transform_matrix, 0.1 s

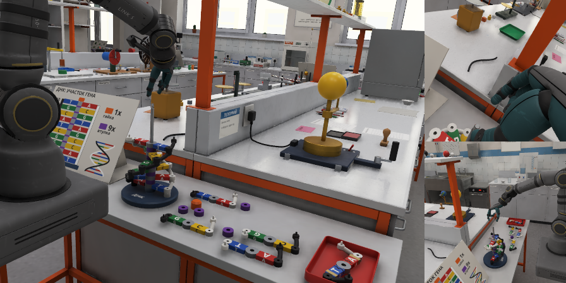R 470 31 329, -3 40 -92, 99 11 2, 25, tips 13 13 105, 13 65 105, 5 37 62. Base. Camera -341 -646 487, 83 49 -27, 52 -85 7
matrix: -0.110 0.994 -0.029 0.470 0.910 0.112 0.399 0.031 0.400 0.017 -0.917 0.329; gripper: 0.025; thumb: 0.013 0.013 0.105; index: 0.013 0.065 0.105; middle: 0.005 0.037 0.062
base: 0.000 0.000 0.000

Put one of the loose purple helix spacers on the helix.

matrix: -0.086 0.996 -0.025 0.471 0.911 0.089 0.404 -0.007 0.404 0.012 -0.914 0.330; gripper: 0.024; thumb: 0.013 0.014 0.105; middle: 0.005 0.037 0.063
